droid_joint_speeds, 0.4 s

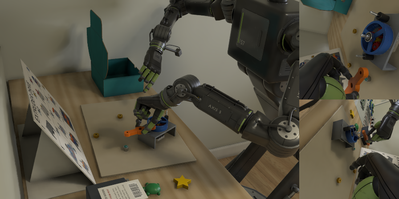R joints 62 72 -83 127 60 -33 -31, 425 -192 920, 54 -6 -84, 11 99 0, 57, tips 15 -2 124, 15 96 126, 6 43 74, -10 40 66, -21 39 59. L joints 46 38 -54 107 52 -58 -36, 522 94 910, 50 10 -86, -17 98 1, 15, tips 15 -26 124, 16 -69 125, 6 -44 63, -10 -41 57, -22 -41 51. Torso joints 445. Base. Camera 826 994 1529, -30 -83 -48, -95 32 5

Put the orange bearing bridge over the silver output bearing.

[0.00, 0.00, 0.00, 0.00, 0.00, 0.00, 0.00, 0.41, 0.000, 0.000, 0.000, 0.000, 0.000, 0.000, 0.000, 0.000, 0.000, 0.000, 0.000, 0.000, 0.000, 0.000, 0.000, -0.02, -0.35, -0.09, 0.61, -0.83, -0.82, 1.08, 1.00, 0.002, 0.000, 0.000, 0.000, 0.000, 0.000, 0.000, -0.003, -0.002, -0.001, -0.003, -0.002, 0.000, 0.000, 0.000, 0.000, 0.000, 0.000, 0.000]
